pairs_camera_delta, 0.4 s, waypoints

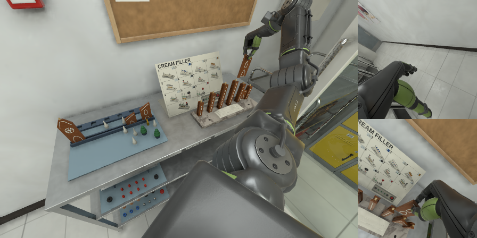R 335 -308 654, 0 70 72, -45 -64 62, 0, tips 16 37 125, 16 55 126, 7 45 63, -10 43 56, -22 42 51. L -492 438 5, -1 70 72, 99 8 -7, 96, tips 15 12 123, 21 -106 124, 4 -106 125, -13 -107 122, -28 -104 102. Base. Head -52 46. Camera 565, 0 -70 -72

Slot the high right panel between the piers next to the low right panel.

R: position x=+0 y=+7 z=+8 rotation rx=+1.2 ry=+1.2 rz=+0.1 thumb thumb_x=+1 thumb_y=+8 thumb_z=-2 index index_x=+1 index_y=-9 index_z=-3 middle middle_x=+0 middle_y=+0 middle_z=+0 ring ring_x=+0 ring_y=+0 ring_z=+0 little little_x=+0 little_y=+0 little_z=+0 | L: position x=+0 y=+0 z=+0 rotation rx=+0.0 ry=+0.1 rz=-0.1 | base forward=+1 left=+0 turn_left=+0.0
